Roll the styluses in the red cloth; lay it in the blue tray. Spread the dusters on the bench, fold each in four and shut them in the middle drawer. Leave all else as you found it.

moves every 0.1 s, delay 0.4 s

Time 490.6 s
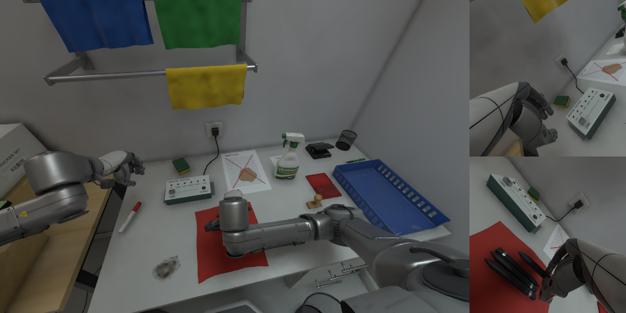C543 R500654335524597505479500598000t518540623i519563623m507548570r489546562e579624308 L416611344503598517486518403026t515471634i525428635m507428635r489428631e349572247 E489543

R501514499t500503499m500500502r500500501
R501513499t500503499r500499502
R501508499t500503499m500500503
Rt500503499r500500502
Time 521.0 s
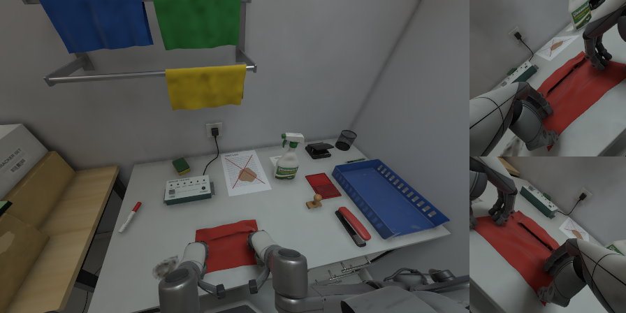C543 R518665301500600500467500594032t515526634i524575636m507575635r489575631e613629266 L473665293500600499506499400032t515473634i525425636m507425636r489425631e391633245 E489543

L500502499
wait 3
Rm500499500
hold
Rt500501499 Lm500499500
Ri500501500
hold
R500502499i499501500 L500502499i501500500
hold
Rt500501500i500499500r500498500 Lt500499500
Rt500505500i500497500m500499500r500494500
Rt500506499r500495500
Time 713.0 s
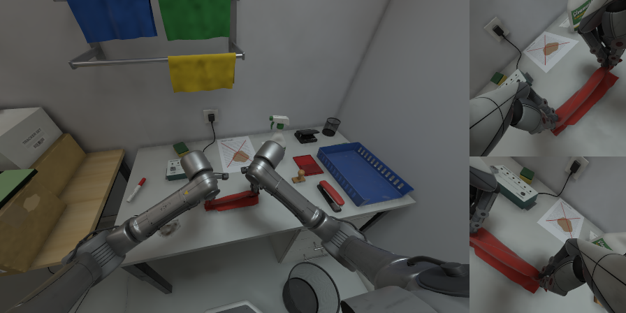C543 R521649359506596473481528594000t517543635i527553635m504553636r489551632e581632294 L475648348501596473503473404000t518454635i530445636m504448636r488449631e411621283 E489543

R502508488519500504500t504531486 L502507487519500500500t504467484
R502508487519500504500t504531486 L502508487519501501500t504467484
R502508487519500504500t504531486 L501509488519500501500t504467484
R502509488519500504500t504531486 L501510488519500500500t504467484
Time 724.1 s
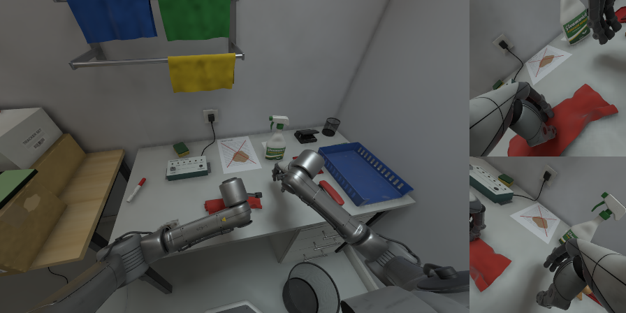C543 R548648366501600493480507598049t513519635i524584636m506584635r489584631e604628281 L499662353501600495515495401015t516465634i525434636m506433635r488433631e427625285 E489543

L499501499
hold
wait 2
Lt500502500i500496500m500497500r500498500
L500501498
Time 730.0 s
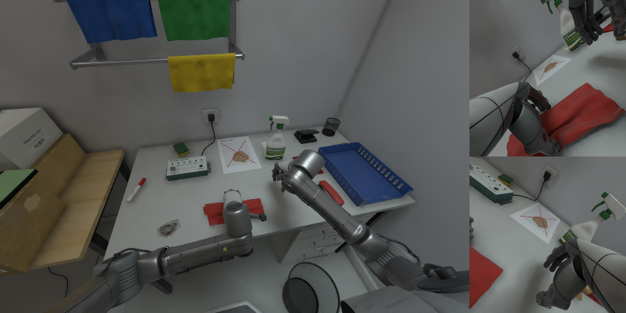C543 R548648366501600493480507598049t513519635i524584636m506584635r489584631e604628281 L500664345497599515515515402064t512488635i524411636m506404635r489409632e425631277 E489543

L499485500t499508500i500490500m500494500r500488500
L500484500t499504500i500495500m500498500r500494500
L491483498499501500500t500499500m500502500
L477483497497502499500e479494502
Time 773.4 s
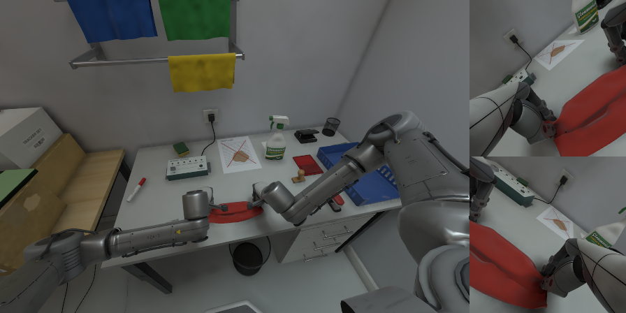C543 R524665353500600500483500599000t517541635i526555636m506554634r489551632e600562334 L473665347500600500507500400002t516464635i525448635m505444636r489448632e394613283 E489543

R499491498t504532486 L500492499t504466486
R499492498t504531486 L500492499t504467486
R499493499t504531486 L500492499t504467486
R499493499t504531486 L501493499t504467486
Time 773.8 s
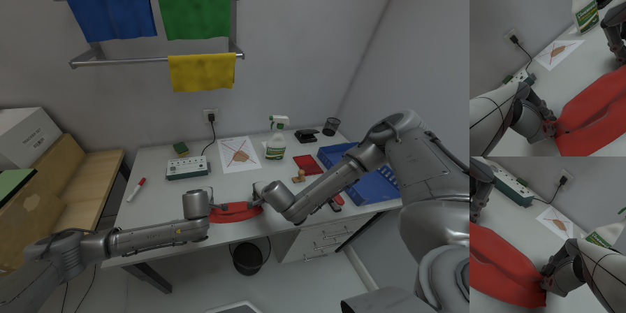C543 R524664353500600500483500599000t517541635i526555636m506554634r489551632e600561333 L473663347500600500507500400001t516464635i525447635m505445636r489448632e394613282 E489543

R499492499t504531486 L501493499500501500500t504466486
R499492499t504531486 L501492499t504466486
R499492499t504531486 L500492499t504467486
R499492499t504531486e497493502 L500492499t504467486
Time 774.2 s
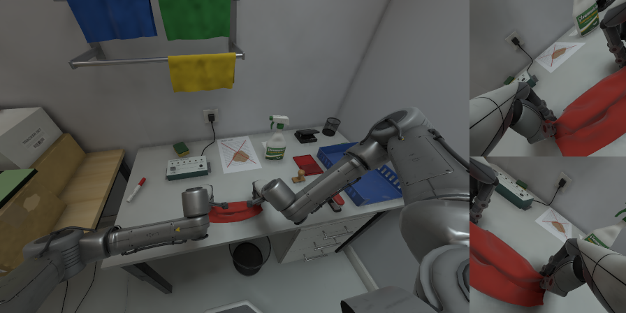C543 R524661352500600500483500599000t517542635i526555636m506555634r489551632e601560333 L473661347500600500507500400001t516464635i525447635m505445636r489448632e394612283 E489543

R499492499t504531486 L500493500t504467486
R498492499t504531486 L500492500t504466486
R499493499t504531486 L501492499t504466486
R499493499t504531486 L501493499t504467486
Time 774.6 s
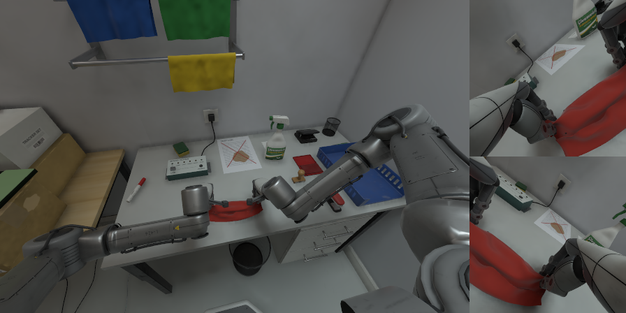C543 R524658352500600500483500599000t517542635i526555636m506555634r489551632e601558333 L473658347500600500506500400001t516463635i525447635m505445636r489448632e394611284 E489543

Rt504531486 L500496499t504467486
Rt504531486 Lt504466486
Rt504531486 Lt504466486
Rt504531486 Lt504467486
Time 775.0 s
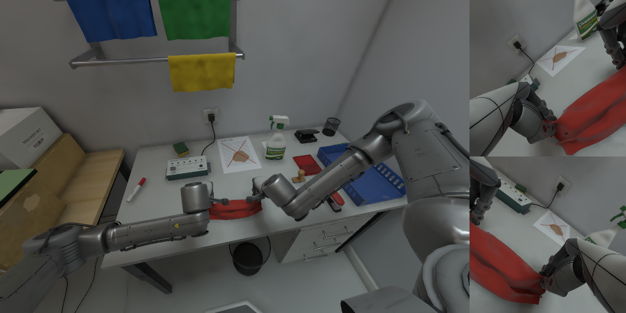C543 R524655352500600500483500599000t517542635i526555636m506555634r489551632e601555333 L474655347500600500506500400001t516463635i525447635m505445636r489448632e394610285 E489543

Rt504531486 Lt504467486
Rt504531486 Lt504466486
Rt504531486 Lt504466486
Rt504531486 Lt504466486
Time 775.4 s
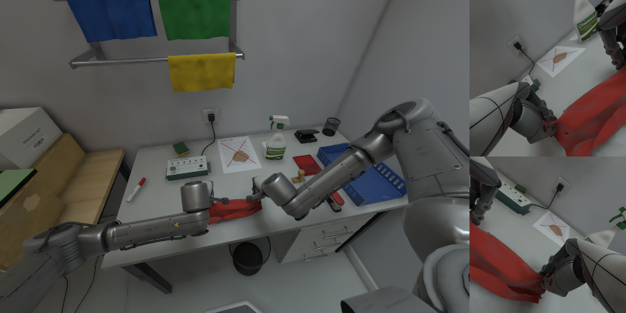C543 R523654352500600500483500599000t517542635i526555636m506555634r489551632e601555333 L474654347500600500506500400001t516463635i525447635m505445636r489448632e394610285 E489543

Rt504531486 Lt504466486
Rt504531486 Lt504466485
R499496499t504531486 L500496499t504466485
R499491499501501500500t504531486 L499491500t504466485e498494504
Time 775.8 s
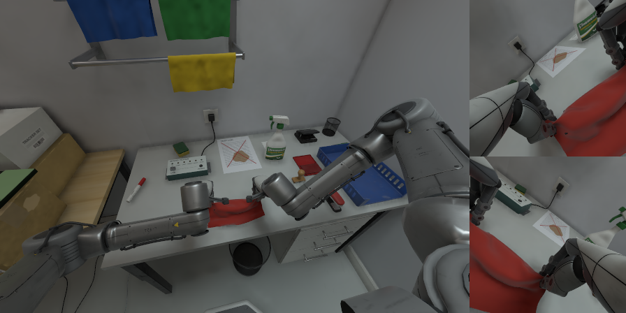C543 R523654352500600500483500599000t517542635i526555636m506555634r489551632e601555333 L474654347500600500506500400001t516463635i525447635m505445636r489448632e394610285 E489543

R499487500t504531486 L499488501501501500500t504466486e497492505
R499487499501501500500t504531486 L499487501t504466486e497492505
R499487499t504531486 L499486501501501500500t504466485
R499486500501501500500t504531486 L499486501t504466485
R499486500t504531486 L499486501t504466485
R499486499501501500500t504531486 L499486501501501500500t504466486
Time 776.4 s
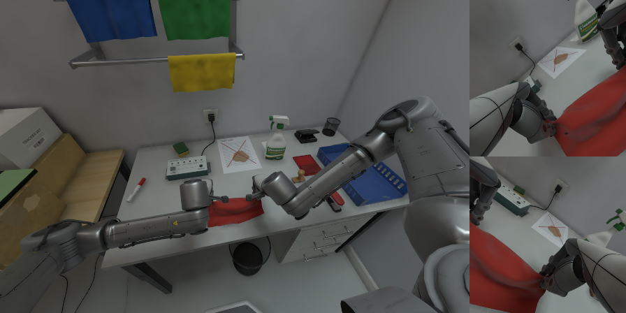C543 R523651353500600501484499599000t517542635i526555636m506555634r489551632e602553333 L473652347500600500506500400001t516463635i525447635m505445636r489448632e393608286 E489543

R499487500t504531486e499491500 L499486502t504466486
R499487500501502500500t504531486e498489502 L499487501t504466485
R499486500t504531486 L498487501501500500500t504466485
R499486500t504531486 L498486501501501500500t504466485
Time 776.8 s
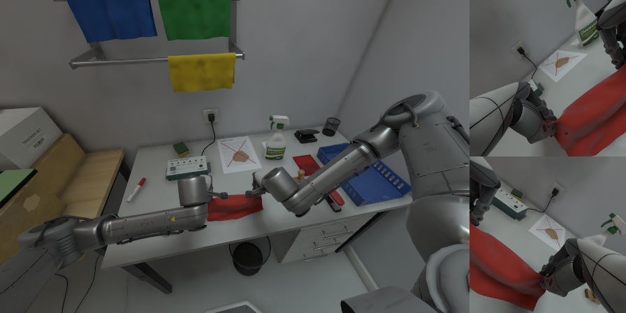C543 R523646353500600502485498599000t517542635i526555636m506555634r489551632e602550333 L473647348500600501505501400001t516463635i525447635m505445636r489448632e393606288 E489543

R498486500500501500500t504531486 L499486501t504466486
R498486499501501500500t504531486 L499486501t504466486
R499487499501501500500t504531486 L499487501501501500500t504466486
R499487500501501500500t504531486 L499487501t504466485
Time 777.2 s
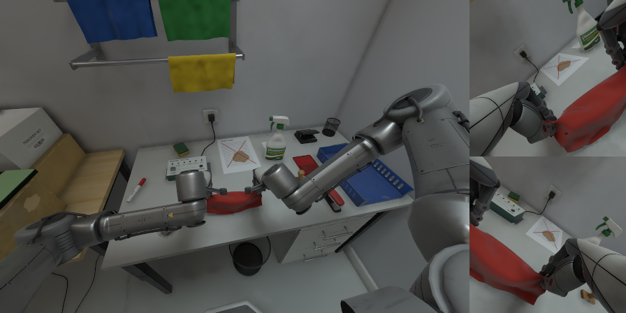C543 R523642353500600503487497599000t517542635i526555636m506555634r489551632e602547333 L473642349500600502504502400001t516463635i525447635m505445636r489448632e392604289 E489543

R499486500t504531486 L499486501t504466485m500512494
R499486499501501500500t504531486 L499486501501500500500t504466485e498491506
R499487499t504531486 L499486501501501500500t504466486
R499487500501501500500t504531486e498489500 L499487501t504466486
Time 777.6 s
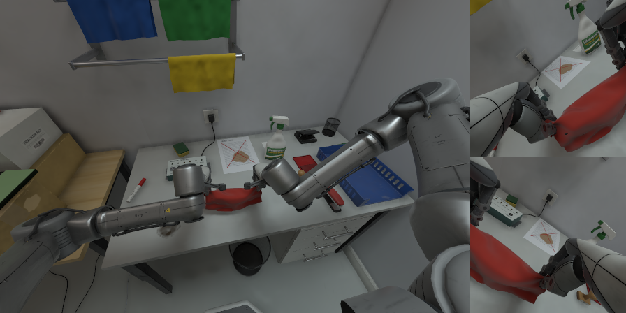C543 R522636353500600504488496599000t517542635i526555636m506555634r489551632e603543332 L473637350500600503503503400001t516463635i525447635m505445636r489448632e391602290 E489543

R499486500501501500500t504531486 L498486501t504466486
R499486499t504531486 L498487501501501500500t504466486
R498486500501501500500t504531486 L499486501t504466486
R499486500501502500500t504531486 L499486501t504466486
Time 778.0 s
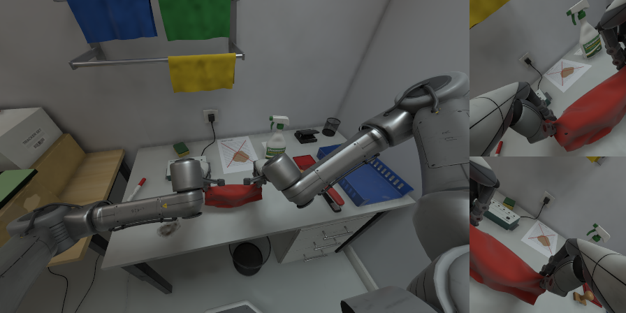C543 R522631354500600505490495599000t517542635i526555636m506555634r489551632e603540332 L472631351500600505502505400001t516463635i525447635m505445636r489448632e391598292 E489543

R499487500t504531486 L499486501501500500500t504466486
R499486500t504531486 L499487501501501500500t504466486
R499486500501501500500t504531486 L499487501501501500500t504466486
R499487499t504531486 L498486501t504466486
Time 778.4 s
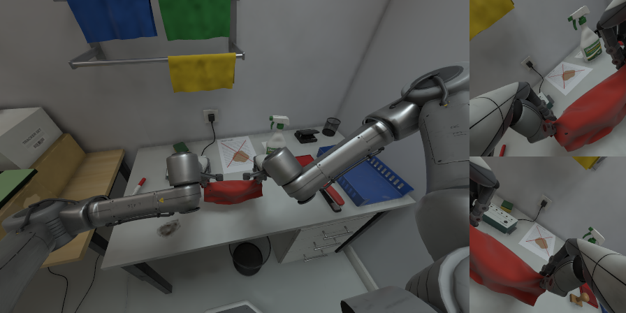C543 R522626354500600506491494599000t517542635i527556636m506555634r489551632e603536331 L472626352500600505500505400001t516463635i525447635m505445636r489448632e390596294 E489543

R499490499t504531486 L499489501t504466486
R499494499t504531486 L499494500t504466486
Rt504531486 L500498499t504466486
Rt504531486 Lt504466486
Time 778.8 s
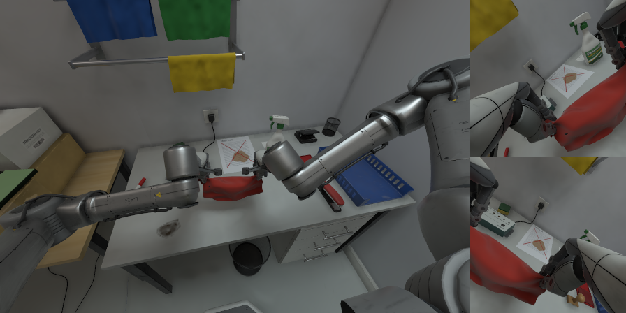C543 R522620355499600507493493600000t517542635i527556636m506555634r489551632e604533330 L472621353500600506500506400001t516463635i525447635m505445636r489448632e390593295 E489543

Rt504531486 Lt504466486
Rt504531486 Lt504466486
Rt504531486 Lt504466486
R499499498t504531486 Lt504466486
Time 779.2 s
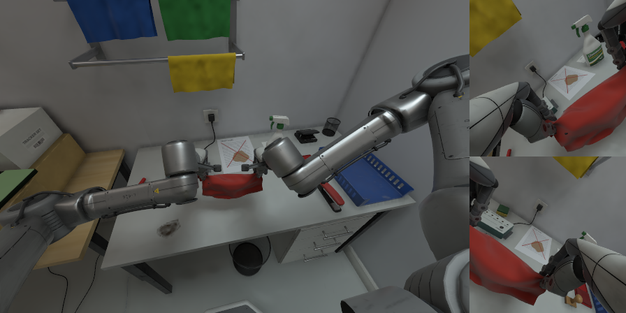C543 R521618355500600507493493600000t517542635i527556636m506555634r489551632e604531330 L471618353500600507500507400001t516463635i525447635m505445636r489448632e390592296 E489543

Rt504531486 Lt504466486
Rt504531486 Lt504466486
Rt504531486 Lt504466486
Rt504531486 Lt504466486
Rt504531486 Lt504466486
Rt504531486e505515499 Lt504466486
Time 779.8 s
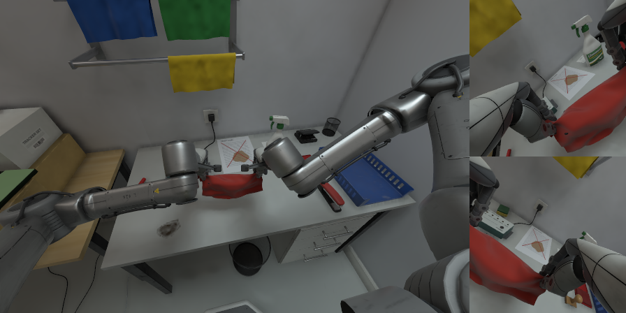C543 R521618355500600507493493600000t517542635i527556636m506555634r489551632e604531330 L471618353500600507500507400001t516463635i525447635m505445637r489448632e390592296 E489543

Rt504531486e512532497 Lt504466486
Rt504531486e515542495 Lt504466486
Rt504531486e513546493 Lt504466486
Rt504531486e513548492 Lt504466486
Rt504531486e509548492 Lt504466486
Rt504531486e506549491 Lt504466486
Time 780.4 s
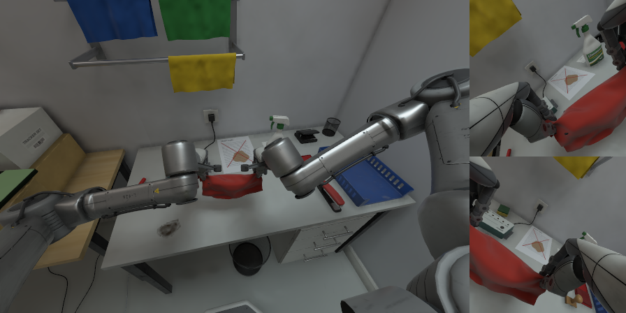C543 R521618355500600507493493600000t517542635i527556636m506555634r489551632e606537330 L471618353500600507500507400001t516463635i525447635m505445637r489448632e390592296 E489543

Rt504531486e502551490 Lt504466486
Rt504531486e499554488 Lt504466486
Rt504531486e496555487 Lt504466486
Rt504531486e493556485 Lt504466486
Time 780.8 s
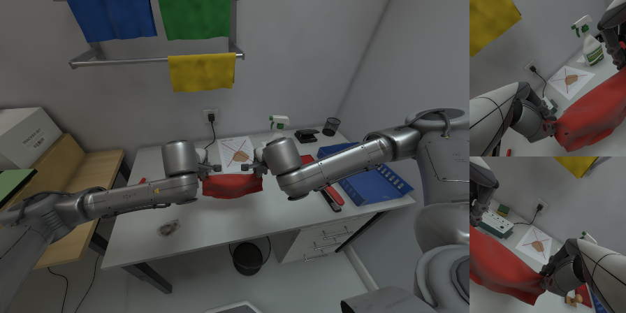C543 R521618355500600506493494600000t517542635i527556636m506555634r489551632e612555327 L471618353500600507500507400001t516463635i525447635m505445637r489448632e390592296 E489543

Rt504531486e487556484 Lt504466486
Rt504531486e482556483 Lt504466486
Rt504531486e481550484 Lt504466486
Rt504531486 Lt504466486
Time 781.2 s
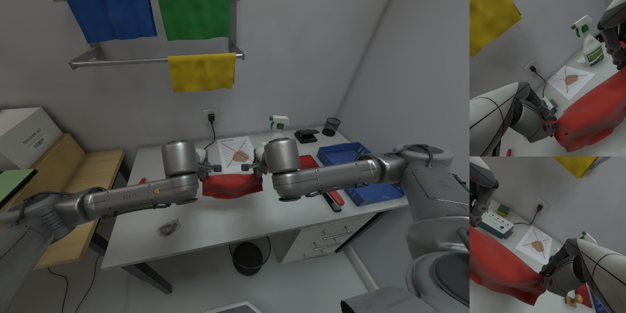C543 R521618355499600506493494600000t517542635i527556636m506554634r489551632e612576322 L471618353500600507500507400001t516463635i525447635m505445637r489448632e390592296 E489543

Rt504531486 Lt504466486
Rt504531486 Lt504466486
Rt504531486 Lt504466486
Rt504531486 Lt504466486
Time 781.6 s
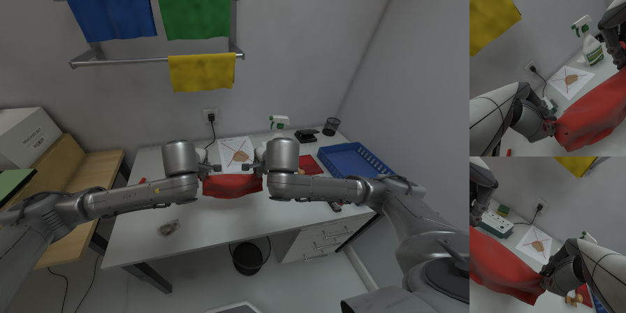C543 R521618355499600506493494600000t517542635i527556636m506554634r489551632e607598315 L471618353500600507500507400001t516463635i525447635m505444637r489448632e390592296 E489543

R499496500t504531486 L499497500t504466486
R499492502t504531486 L499493502t504466486
R498489503500501500500t504531486 L499489504t504466486
R498488504t504531486 L499488504t504466486e498490504
R498487504t504531486 L499489504t504466486
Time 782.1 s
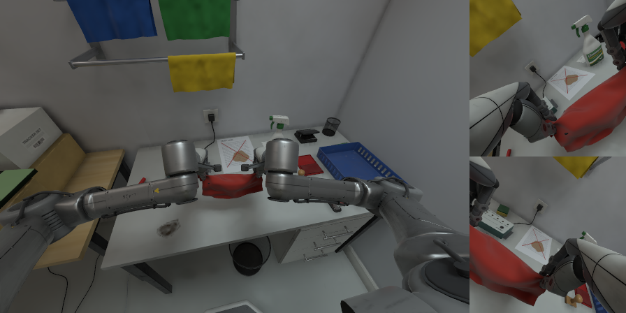C543 R521618355500600507493493600000t517542635i527556636m506554634r489551632e606600314 L471618353500600507500507400001t516463635i525447635m505444637r489448632e390592296 E489543

R498487504t504531486 L498489504t504466486
R499490502t504531486 L499491503t504466486
Rt504531486 Lt504466486
R500497500501500500500t504531486 Lt504466486
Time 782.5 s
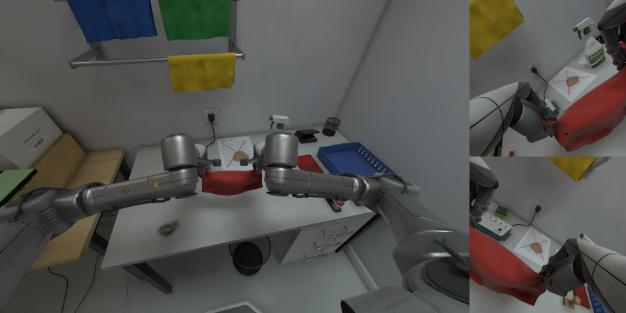C543 R521614357500600507494493600000t517542635i527556636m506554634r489551632e605598316 L471615355500600507500507400001t516463635i525447635m505444637r489448632e390590297 E489543

Rt504531486 Lt504466486
Rt504531486 Lt504466486
Rt504531486 Lt504466486
Rt504531486 Lt504466486
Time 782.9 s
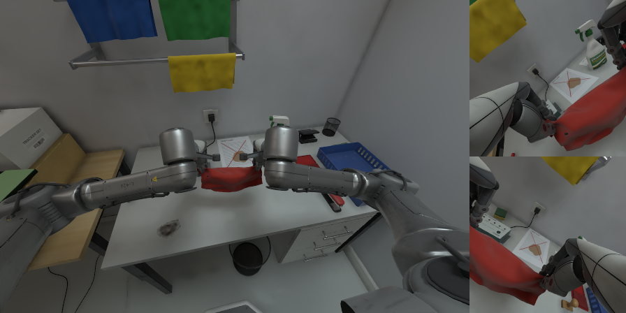C543 R521611358500600507494493600000t517542635i527556636m506554634r489551632e604597318 L471612357500600507500507400001t516463635i525447635m505444637r489448632e390587299 E489543

Rt504531486 Lt504466486
Rt504531486 Lt504466486 B501498495
Rt504531486 Lt504466486 B504494486
Rt504531486 L500499499t504466486 B507488474
R502500500t504531486 Lt504466486 B510482463
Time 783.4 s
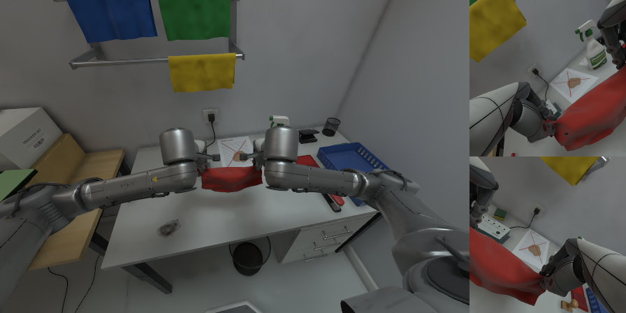C543 R521611358500600507494493600000t517542635i527556636m506554634r489551632e604596318 L471612357500600507500507400001t516463635i525447635m505444637r489448632e390587299 E489543

Rt504531486 Lt504466486 B513477453
Rt504531486 Lt504466486 B515473444
Rt504531486 Lt504466486 B516469435
Rt504531486 Lt504466486 B518466428
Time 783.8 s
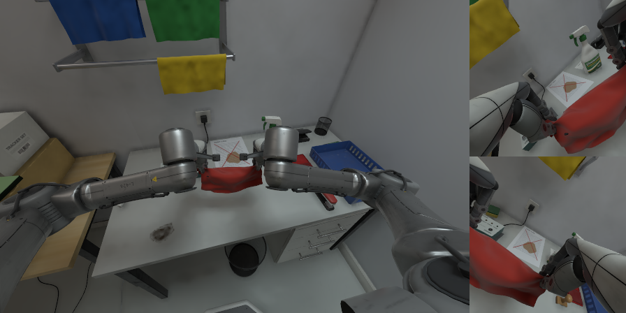C543 R521611358500600508494492600000t517542635i527556636m506554634r489551632e603597319 L471612357500600507500507400001t516463635i525447635m505444637r489448632e389587297 E489543

Rt504531486 Lt504466486 B519463422
Rt504531486 Lt504466486 B520461419
Rt504531486 Lt504466486 B521460416
Rt504531486 Lt504466486 B521460416
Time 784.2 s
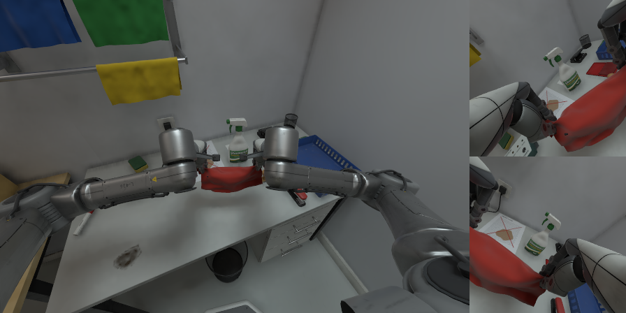C543 R521611358500600507494493600000t517542635i527556636m506554634r489551632e600596319 L471612357500600507500507400001t516463635i525447635m505444637r489448632e387587294 E489543

Rt504531486 Lt504466486 B520460417
Rt504531486 Lt504466486 B520461419
Rt504531486 Lt504466486 B519464424
Rt504531486 Lt504466486 B517467430
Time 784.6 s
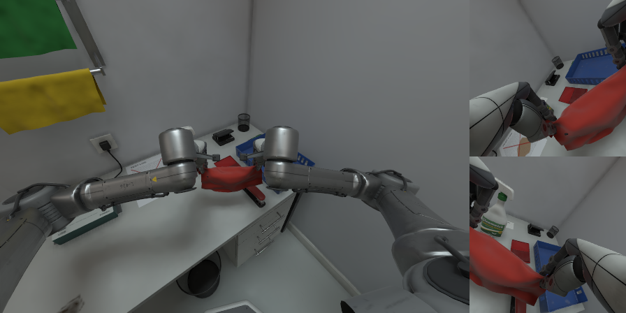C543 R521611358500600507494493600000t517542635i527556636m506554634r489551632e599596319 L471612356500600507500507400001t516463635i525447635m505444637r489448632e386587293 E489543

Rt504531486 Lt504466486 B516470437
Rt504531486 Lt504466486 B514474445
Rt504531486 Lt504466485 B512479456
Rt504531486 Lt504466485 B509485467
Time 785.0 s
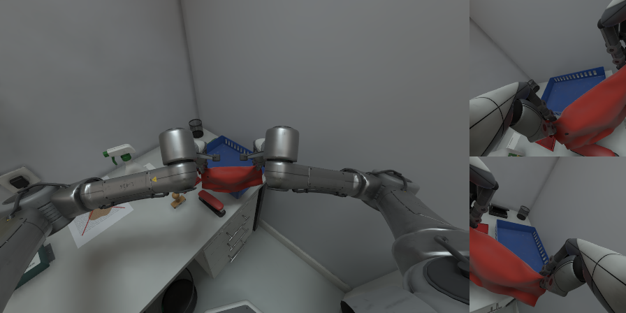C543 R520611357499600507494493600000t517542635i527556636m506554634r489551632e599596319 L471612356500600506500506400001t516463635i525447635m505444637r489448632e386587294 E489543

Rt504531486 L498498498501501499500t504466485 B506490478
Rt504531486 Lt504466486 B503495488
Rt504531486 L498499498t504466486
Rt504531486 Lt504466486
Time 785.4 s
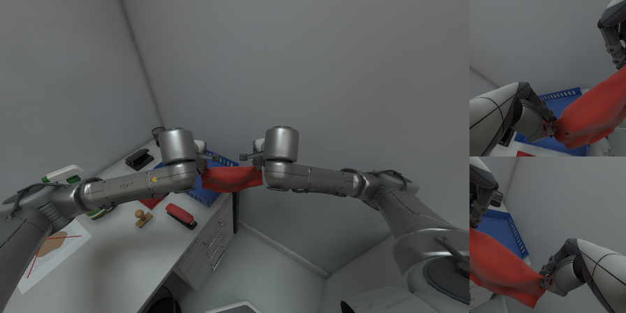C543 R520611357499600507494493600000t517542635i527556636m506554634r489551632e601596318 L470612356499600506500506400001t516463635i525447635m505444637r489448632e387587296 E489543

Rt504531486 Lt504466485
Rt504531486 Lt504466485
Rt504531486 Lt504466485
Rt504531486 Lt504466485
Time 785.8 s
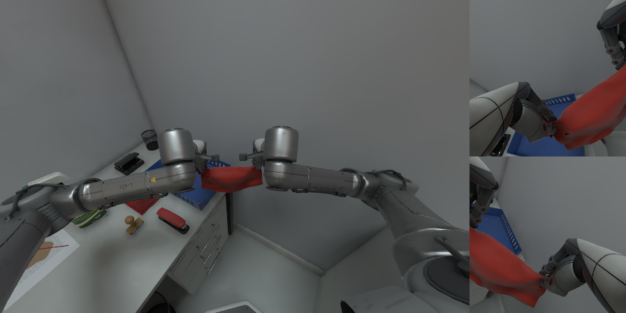C543 R520611358499600507494493600000t517542635i527556636m506554634r489551632e603597318 L471612357500600507499507400001t516463635i525447635m505444637r489448632e389587298 E489543

Rt504531486 Lt504466485
Rt504531486 Lt504466486
Rt504531486 Lt504466486
Rt504531486 Lt504466485
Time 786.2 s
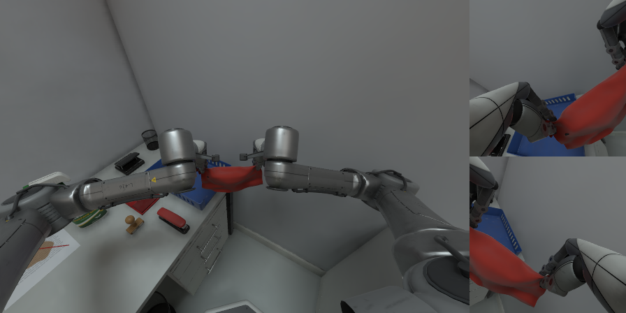C543 R520611358500600507494493600000t517542635i527556636m506555634r489551632e604597318 L471612357500600507499507400001t516463635i525447635m505444637r489448632e389588298 E489543

Rt504531486 Lt504466485
Rt504531486 Lt504466485
R496499502t504531486 L496499503t504466485
R487501509500502500500t504531486 L487501512500502500500t504466485
R478503516500503500500t504531486 L478502521500503500500t504466485
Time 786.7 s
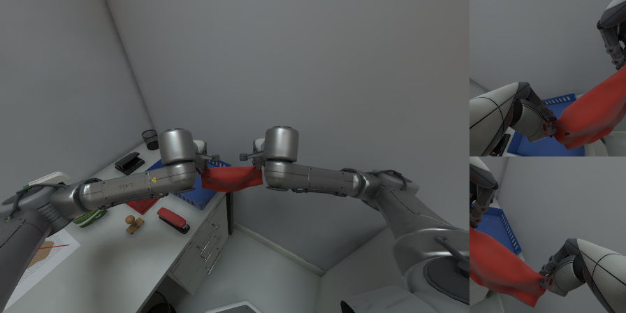C543 R521611358500600507494493600000t517542635i527556636m506555634r489551632e604597318 L471612357500600507499507400001t516463635i525447635m505444637r489448632e389588298 E489543

R474503519500504500500t504531486 L474503525500503500500t504466486
R474502520500503500500t504531486 L474502526500503500500t504466486
R475502519501503500500t504531486 L475502525501504499500t504466485
R476503519501503500500t504531486 L475502525501504499500t504466485
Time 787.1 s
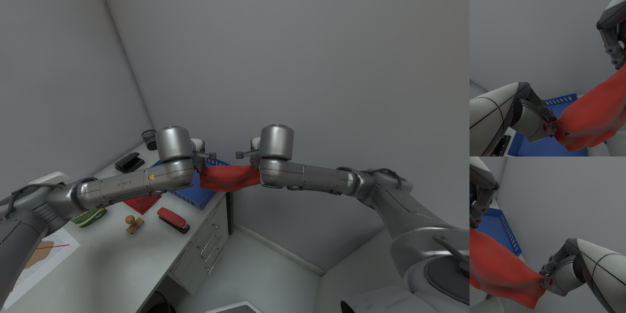C543 R517612361500600507496493600000t517542635i527556636m506555634r489551632e601597320 L467613360500600507497507400001t516463635i525447635m505444637r489448632e388587298 E489543

R475503519501504500500t504531486 L475502525501503500500t504466485e490493495
R475503519500504500500t504531486 L475502525501503500500t504466485e492490498
R475503519500503501500t504531486 L475502525501503500500t504466486
R475502519501503501500t504531486e474494510 L475502525500503500500t504466486
